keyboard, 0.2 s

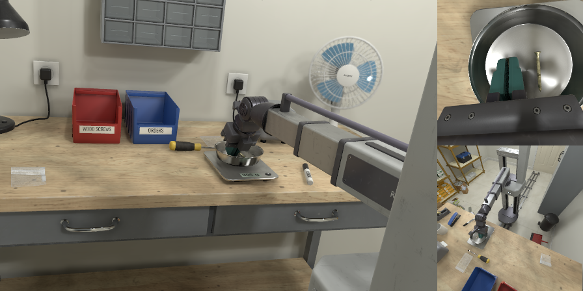R 89 445 1232, -22 86 46, 90 0 43, 3. Base. Camera 498, 4 33 94, 99 -11 0

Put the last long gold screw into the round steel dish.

> z19
